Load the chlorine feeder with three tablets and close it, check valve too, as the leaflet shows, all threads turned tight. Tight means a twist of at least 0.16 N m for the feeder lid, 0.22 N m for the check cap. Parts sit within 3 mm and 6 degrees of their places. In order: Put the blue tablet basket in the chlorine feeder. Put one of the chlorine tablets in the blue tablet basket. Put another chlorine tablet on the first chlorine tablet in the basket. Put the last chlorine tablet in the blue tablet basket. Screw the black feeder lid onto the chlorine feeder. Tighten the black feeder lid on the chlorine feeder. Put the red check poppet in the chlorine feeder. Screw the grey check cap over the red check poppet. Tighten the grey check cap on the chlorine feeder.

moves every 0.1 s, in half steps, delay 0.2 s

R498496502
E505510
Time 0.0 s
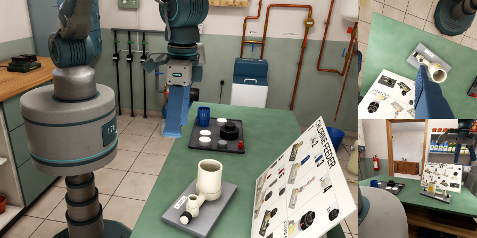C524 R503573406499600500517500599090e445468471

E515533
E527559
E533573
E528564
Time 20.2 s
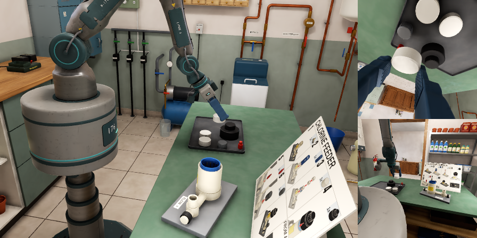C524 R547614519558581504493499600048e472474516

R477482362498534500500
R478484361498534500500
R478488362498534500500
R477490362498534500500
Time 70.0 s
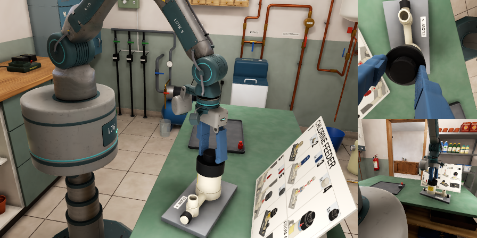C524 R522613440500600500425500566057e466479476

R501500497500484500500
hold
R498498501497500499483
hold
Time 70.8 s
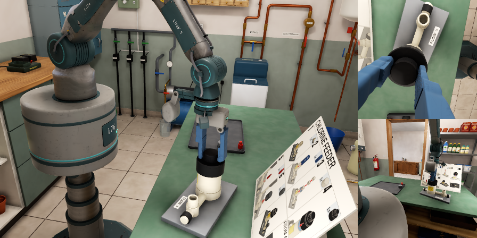C524 R522614438500600500411500545045e466480475

R500496504500518500493
R504496509502548499504
R510498513502578499500
R515498514502600499500
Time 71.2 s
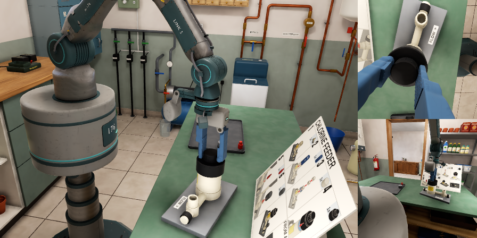C524 R522614439500600500420500559045e466480476

R519498512501614499500
R522498507501618498500
R521498501503616497500
R521498496502616496500
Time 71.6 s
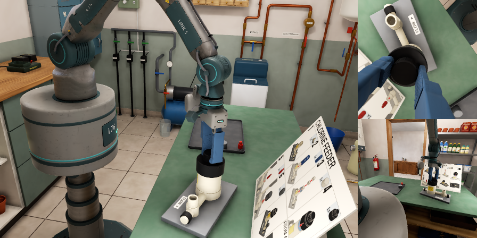C524 R526614441499600499488501599045e469481477

R519498492502616496500
R517498488501618497500
R513498483501618497500
R509498480502616496500
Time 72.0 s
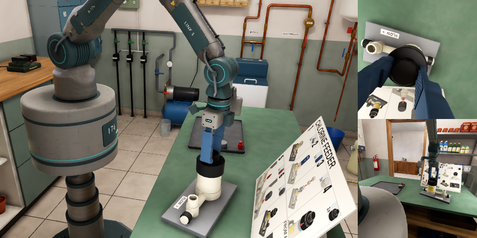C524 R531614440499600500569501572045e471484476

R504498479501616496500
R498498478499618497500
R493498479500618498500
R488498479500616498500
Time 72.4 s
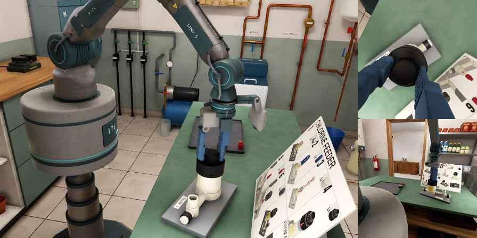C524 R532614435499600500600501492045e472486474

R484498482499616498500
R480498486497616499500
R476498489499616501500
R475498494499618502500
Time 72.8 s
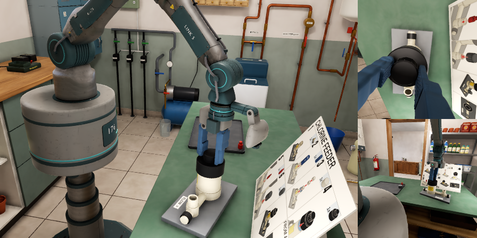C524 R530614431500600501557500418045e470486471

R477498499500608500500
R479498503500590500500
R484498505500562502500
R491498504500528502500
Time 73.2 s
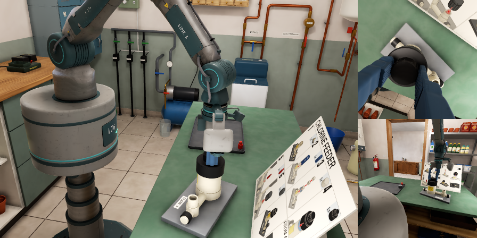C524 R526614430501600500481500402045e468484471

hold
hold
R497498503500500500512
hold
hold
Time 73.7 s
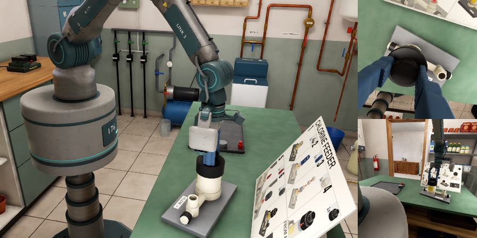C524 R525614430501600500468500405045e468484471

hold
R499496503500498500500
R499496498500492500500
R500494494500482500500
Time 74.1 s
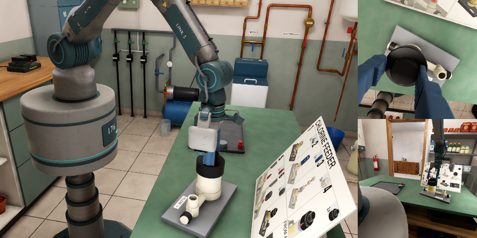C524 R525614430500600500468500405057e468484471

R505494494500460500500
R512496499500438500500
R519498503498416500500
R520498507498400500500
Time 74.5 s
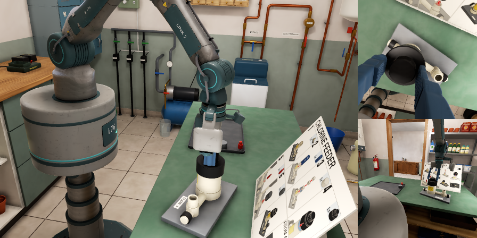C524 R526614429500600500490500401057e468485470

R521496511498394500500
R518496515500394500500
R516496519500394500500
R512498522499394499500
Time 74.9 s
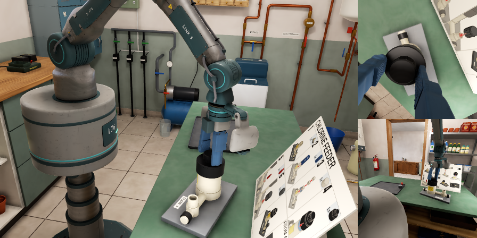C524 R531614430500600500560500420057e471486471

R507498524499392498500
R502496525500392500500
R498496527500394500500
R492496526500394500500
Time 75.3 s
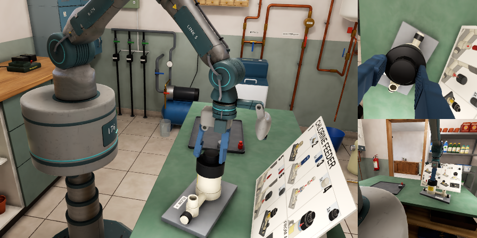C524 R533614435500600500599500489057e472486474

R487496524500394500500
R485498522500394500500
R481500518500394500500
R480498514500394500500
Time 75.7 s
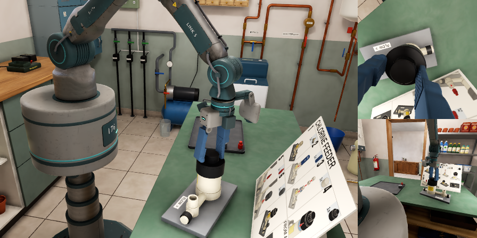C524 R532614440500600500577500563057e471484476

R476496511498392501500
R474496506498392501500
R474496500500394500500
R476498495500396500500
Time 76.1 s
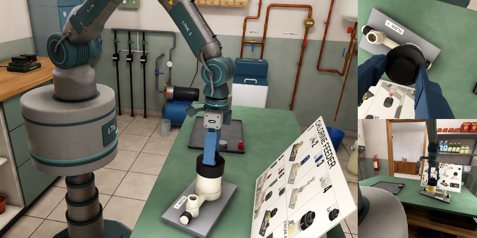C524 R527614442500600500507500600057e469481477

R481498492498408500500
R484498491497428501500
R492498494499454502500
R498498496499476502500
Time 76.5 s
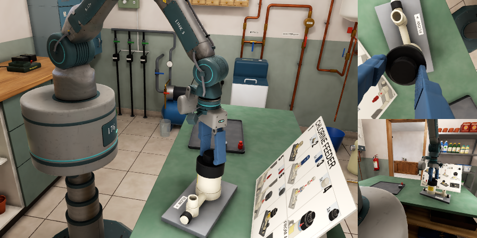C524 R523614440501600500439501579057e467480476

hold
R499498501500498500482
hold
hold
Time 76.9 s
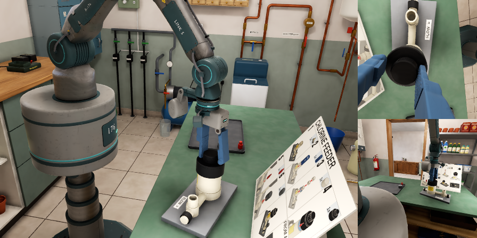C524 R523614439500600500427500568057e467480476

hold
R500498503500506500500
R504498504500532500493
R508498509500562500504
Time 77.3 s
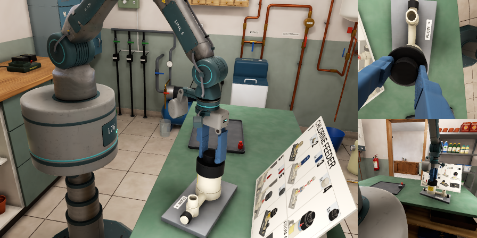C524 R523614439500600500427500568045e467480476

R513498509500590500500
R519498508501608498500
R521498502501614498500
R521498498500614498500
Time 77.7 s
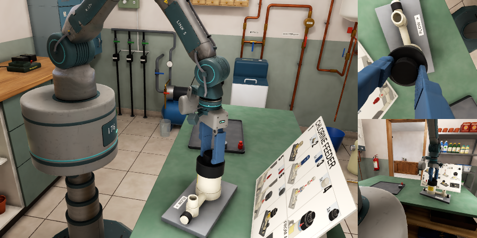C524 R525614441499600499471500596045e469481477

R520498493502614496500
R518498489501614496500
R514498484501614497500
R511498481500614497500
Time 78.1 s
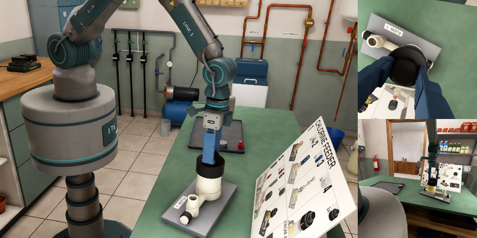C524 R530614440499600500555501584045e471484476

R506498479500614497500
R502498479499616497500
R495498478499616496500
R490498478500614496500
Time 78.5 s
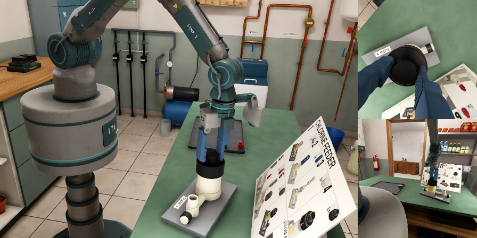C524 R532615436499600500599501513045e472486474

R486498480500614498500
R482498484499614498500
R479498488500614500500
R477500490499612501500
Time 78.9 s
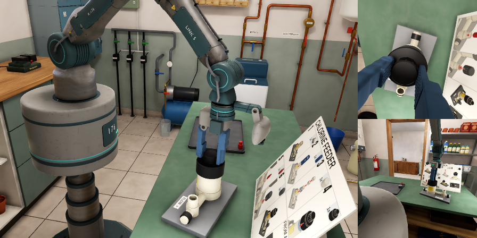C524 R531615432500600501574500432045e470486471

R477498496499598502500
R481498500499578502500
R488498500500546502500
hold
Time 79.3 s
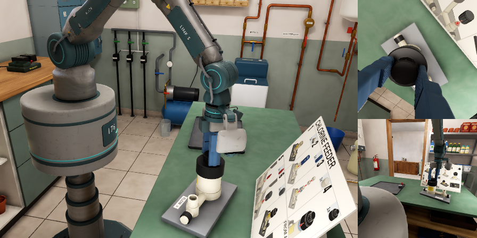C524 R527615430501600500506500400045e469485471

R496498502500504500500
hold
R498498502500502500500
R496498502500508500500
R494498502500516500500
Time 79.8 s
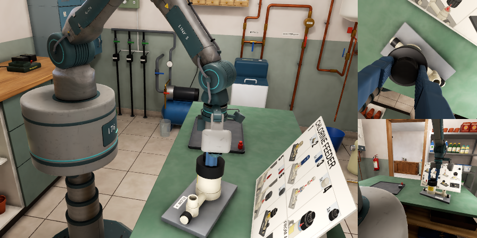C524 R526615430500600500493500400045e469485471

R494498503500524500500
R494498503500528500500
R492498503500526500500
R495498503500524500500
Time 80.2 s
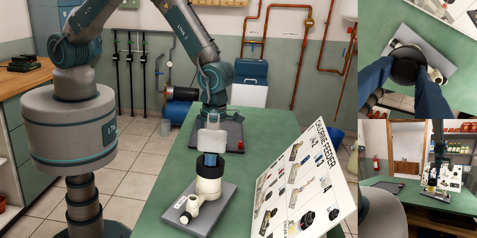C524 R526615430500600500481500402045e468484471

hold
hold
R499498503500504500500
hold
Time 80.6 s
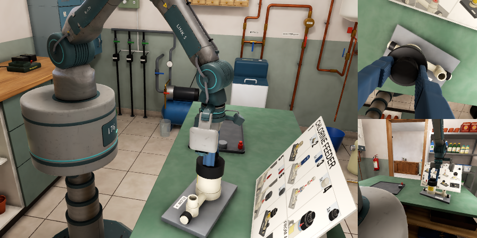C524 R525615430500600500470500405045e468484471

R499498503500504500512
hold
hold
hold
hold
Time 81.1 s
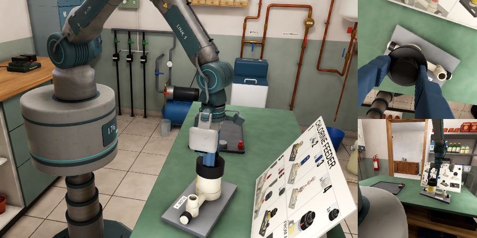C524 R525615430500600500469500405057e468484471

hold
R496492499
R494484496
R496462493500498500500
R498446501499492498500
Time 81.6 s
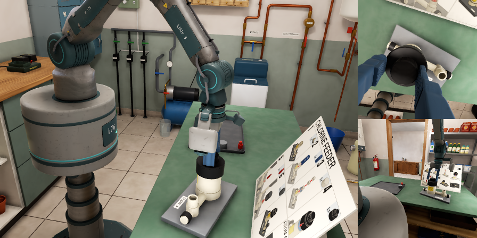C524 R525614430500600500468500405057e467484471

R511450528496464495500
R524468558491436492497
R531490573488418490500
R533506576487412491495
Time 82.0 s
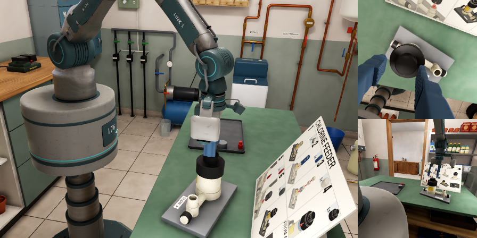C524 R526605433503600498486499401057e464477477

R532514574487412491500
R533516574484412489500
R533518575483412490500
R533518578481414492497
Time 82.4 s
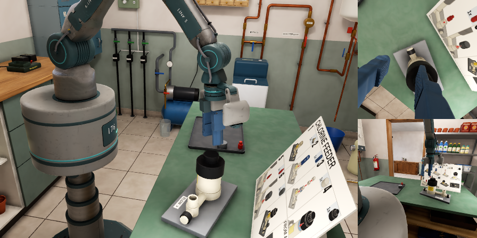C524 R534607448512599493549488414052e466475485

R534520576480414491500
R532522576479414491500
R532524575476414492500
R533524574475414493496
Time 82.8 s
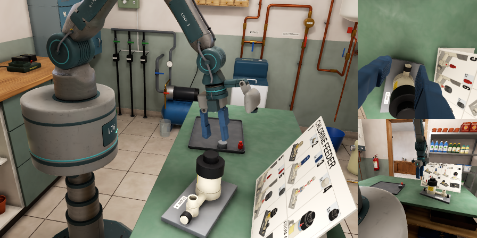C524 R542612465524597491590474464049e470475493

R532526575473416491500
R532526573472416491500
R531528573469416490500
R531530573467418490497
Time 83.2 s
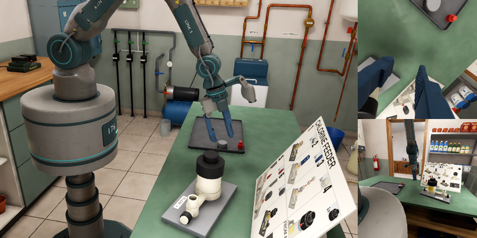C524 R549618481535593491590469531045e475478500

R531532575466420490500
R531534576462420490500
R530534575460420488500
R530534571459424488497
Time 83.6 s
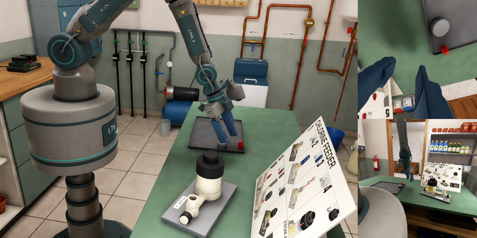C524 R556625496546588494551479583042e482484507

R527530562470430488500
R523526553484438489500
R513518538496454490500
R508510525505470494500
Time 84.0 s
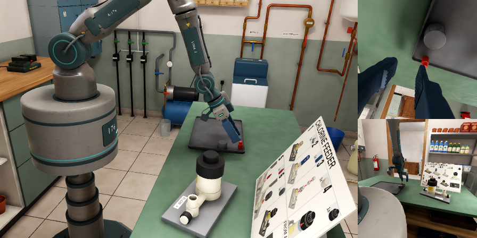C524 R563633510556583500498501600039e488492512

R502502512507484497500
hold
hold
hold
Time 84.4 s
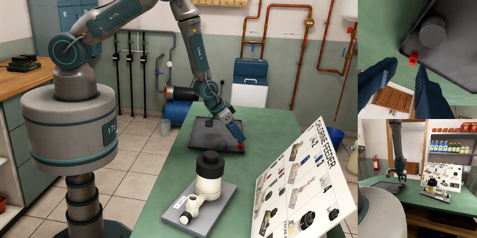C524 R565635515558581512479500598039e490495510

hold
hold
hold
R498498498
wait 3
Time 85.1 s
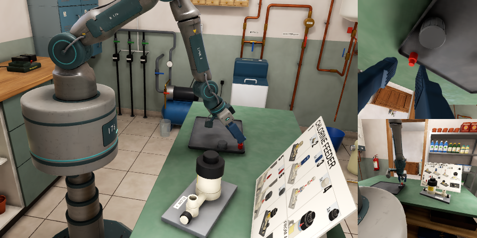C524 R565635515558581512479500598039e490495509

R508504502
R518514504
R521524505
R518526502
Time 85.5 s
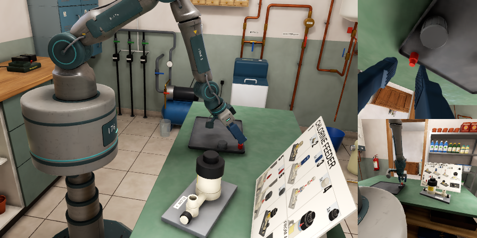C524 R567637515558581513479500598039e491497510

R513524499
R507520497
R502510498
hold
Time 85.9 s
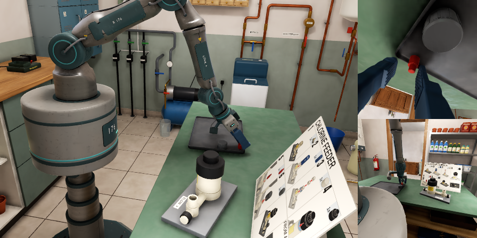C524 R570643515558581513479500598039e495503510

hold
R498498500500500500470
R498498500
hold
hold
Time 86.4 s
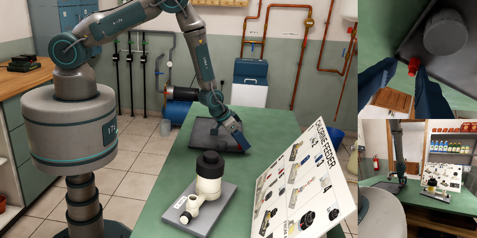C524 R570643515558581513479500598039e495503510

hold
hold
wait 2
R498480500
R494462499
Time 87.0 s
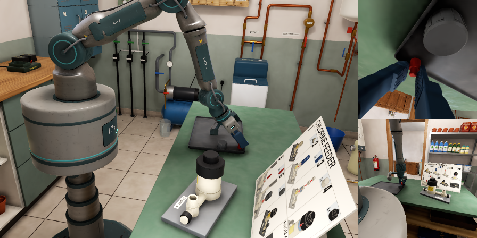C524 R570643515558581512479500598017e495503510

R476446487500502500500
R455440473500506500500
R428444454500512500500
R408456439500514500500
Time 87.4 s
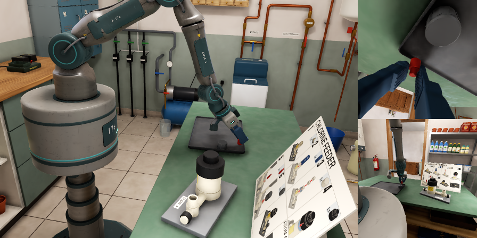C524 R567635513558581512480500598017e489493508

R405464426500516500500
R409466418500516502500
R416466410500516502500
R422466403500516500500
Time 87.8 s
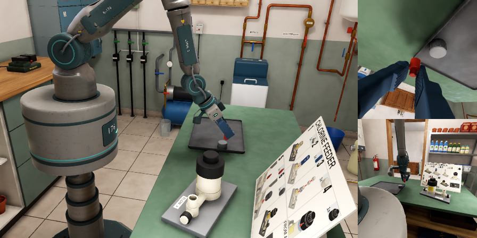C524 R549626500559581506491500600017e479482500

R430468396500518500500
R433470394498518502500
R437470391498516502500
R440470390498516500500
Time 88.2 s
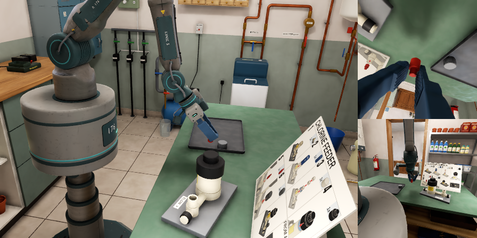C524 R533619479559581499502499600017e467474488

R443472387498518500500
R448474386498518500500
R453480383500518500500
R459488379500520500500
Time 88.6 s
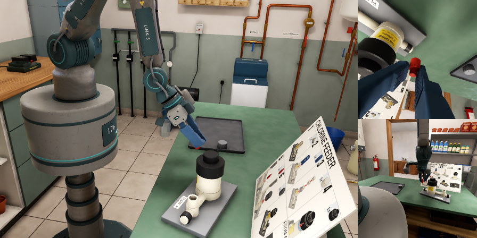C524 R520613455559581492514500599017e455470477

R472504377498522502500
R491520383499522502500
R514536407498520501500
R530546436497518499500
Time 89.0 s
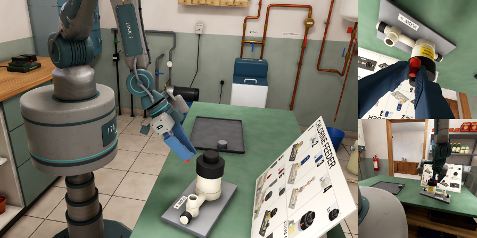C524 R513613429556581484528499596017e450474466

R530540464497512499500
R523526482498506501500
R510510494
R503502501
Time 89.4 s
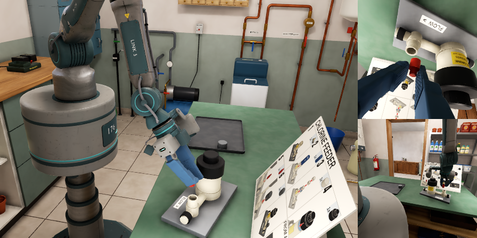C524 R518622416554581478538499592017e456483460

hold
hold
hold
hold
R500496504
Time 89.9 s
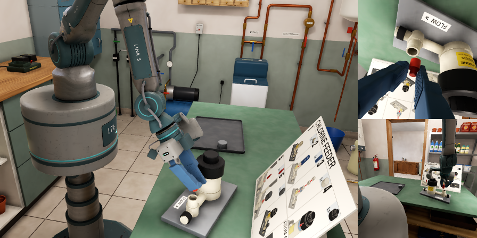C524 R519623416554581478539500592017e457483459

hold
R500498504
hold
hold
hold
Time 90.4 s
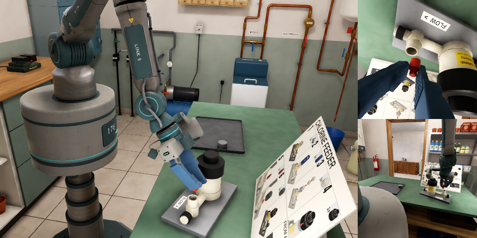C524 R519623416554581478539500592017e457483460

R495502493
R491508484
R492514486
R495516493
R498514501
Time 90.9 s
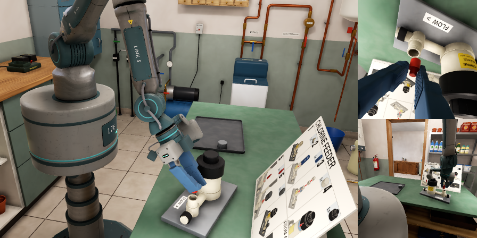C524 R518625414554581478538500592017e457485457

R499512503
hold
hold
hold
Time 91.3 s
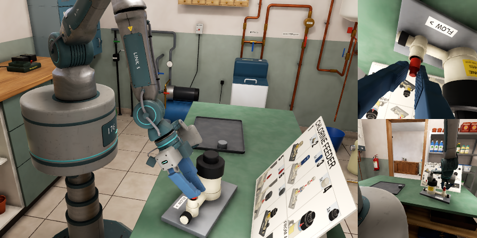C524 R518628413554581478539500592017e458487456

hold
R498498501499500498511
hold
hold
hold
